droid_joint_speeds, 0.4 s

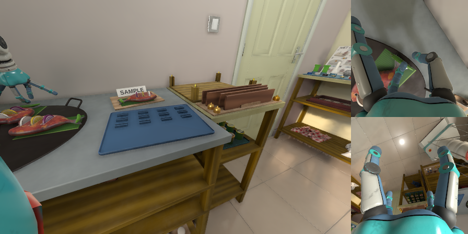R joints 66 98 -28 123 121 -110 -38, 301 -379 313, 0 0 -100, 0 100 0, 126, tips 0 -73 123, 72 0 123, 0 72 123, -72 0 123. L joints -16 106 -48 53 -26 43 -6, 149 880 41, 12 22 -97, 45 85 26, 18, tips 0 16 123, 96 0 109, 0 -16 123, -96 0 108. Torso joints 420. Base. Head 40 27. Camera 147 59 222, 68 57 -45, 64 -77 0

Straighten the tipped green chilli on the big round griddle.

[0.00, 0.00, 0.00, 0.00, 0.00, 0.00, 0.00, 0.00, 0.000, 0.000, 0.000, 0.000, 0.000, 0.000, 0.000, 0.000, 0.000, 0.000, 0.000, 0.000, 0.01, -0.02, 0.00, 0.00, -0.03, -0.01, 0.01, 0.86, 0.000, 0.000, 0.000, 0.000, 0.000, 0.000, 0.000, 0.000, 0.000, 0.000, 0.000, 0.000, 0.000, 0.000, 0.000, 0.000, 0.00, 0.00]
